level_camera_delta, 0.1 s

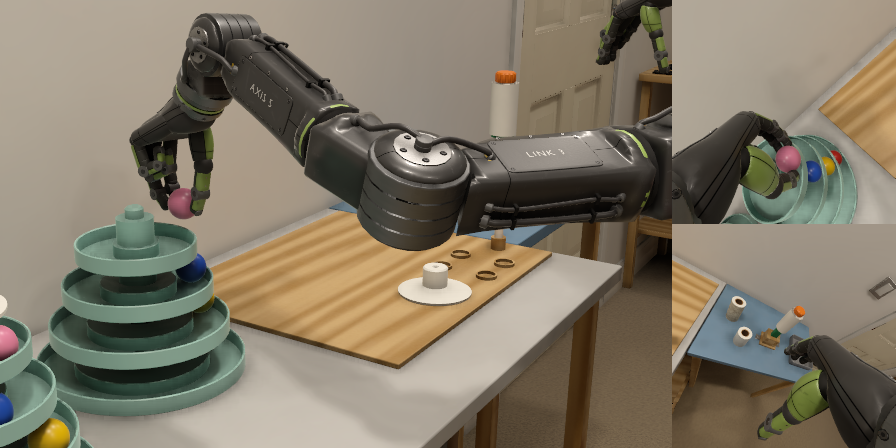R 494 249 1673, 0 100 0, -64 0 76, 96, tips 15 -12 123, 21 106 124, 4 106 125, -13 107 122, -28 104 102. L -182 341 1159, 1 100 0, 74 -1 -67, 31, tips 15 -23 124, 24 -70 125, 6 -69 125, -10 -42 56, -22 -41 51. Base. Camera 543, 0 30 95, 100 -1 0

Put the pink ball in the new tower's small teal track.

R500500500 L484508488500500501485t501484496i499509498m500508497r499501501l501501501 B500500500
